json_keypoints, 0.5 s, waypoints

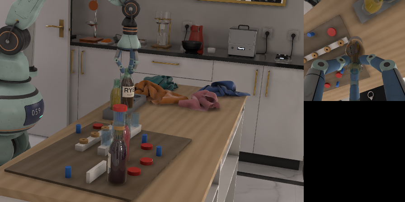R 457 119 249, -1 -2 -100, 87 50 -1, 23, tips 0 -18 146, 17 10 146, -18 10 146. Base. Camera 1070 -1643 604, -26 93 -25, 96 29 6
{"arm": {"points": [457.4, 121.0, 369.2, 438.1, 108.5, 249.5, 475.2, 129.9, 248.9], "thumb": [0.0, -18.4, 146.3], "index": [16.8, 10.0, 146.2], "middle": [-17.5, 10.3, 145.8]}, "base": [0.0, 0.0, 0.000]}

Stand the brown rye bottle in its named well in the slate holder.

{"arm": {"points": [445.3, 320.7, 357.3, 433.2, 312.4, 237.4, 457.6, 326.4, 237.3], "thumb": [0.0, 0.8, 136.2], "index": [-5.2, -4.8, 131.4], "middle": [4.5, -2.6, 131.8]}}
